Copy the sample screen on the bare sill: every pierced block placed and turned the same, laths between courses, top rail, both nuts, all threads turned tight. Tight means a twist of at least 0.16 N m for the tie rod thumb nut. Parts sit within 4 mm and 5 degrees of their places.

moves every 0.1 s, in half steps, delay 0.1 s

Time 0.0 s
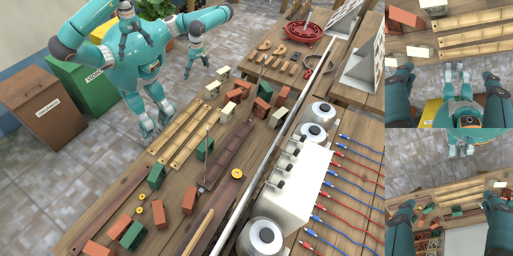C553 R432634456500600500573500568126t500425646i512574647m488574647e374613429 L496687486500600500427500431126t500575645i512426647m488426647e536642549

hold
R500496500 L500494500
R498482502e493480507 L500482500e502504494
R498466504498500498500e491462509 L498466500498500498500e503498492
R498454504e491452509 L498454502e499482494
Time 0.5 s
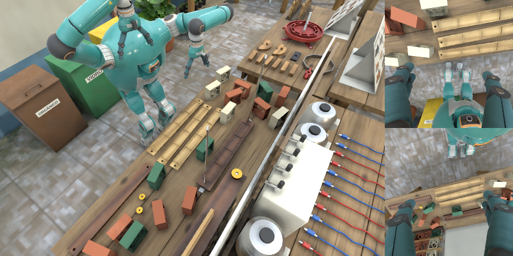C553 R432632457500600499573500568126t500425646i512574647m488574647e373612429 L496684486500600499427500431126t500575645i512426647m488426647e536642548

R498446504e497452508 L500444502e494472498
R496442502e499452510 L500442500500500500500e492466499
R498450502498500500500e497456508 L500450500e492464501
R498458502e495456508 L500456502498500498500e490462505
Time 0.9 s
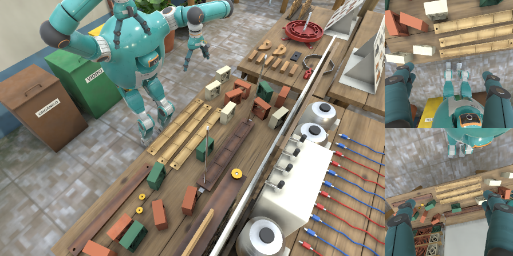C553 R431621457501600499573500568126t500425646i512574647m488574647e372601432 L496673486501600499427499431126t500575645i512426647m488426647e535637547

R498456502e493454509 L498454502e487458507
R498456502500500498500e491454511 L498454500e485456509
R498458502e493458511 L500458500e483458511
R500458500e495458514 L500458500e481460512
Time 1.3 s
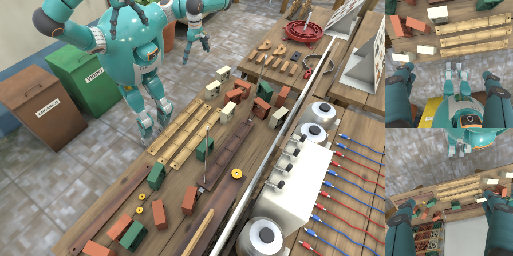C553 R431611458502600498573500568126t500425646i512574647m488574647e371591434 L496663486502600498427500431126t500575645i512426647m488426647e532628549

R502460498e493456517 L500460500e477460514
R504466496e490456523 L500468500e473462516
R504482494502500502500e488464525 L502484498502500502500e473472516
R509498491504500504500e497482514 L504502496504500502500e483494507
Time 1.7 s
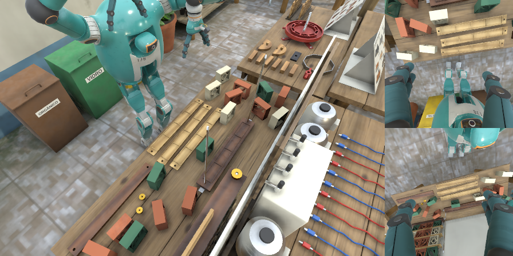C553 R431602458502600498573500568126t500425646i512574647m488574647e369582438 L496653486501600498427500431126t500575645i512426647m488426647e527619551

R509508489e508500501 L504512496504500502500
Re508506495
L500494498498500500500
hold
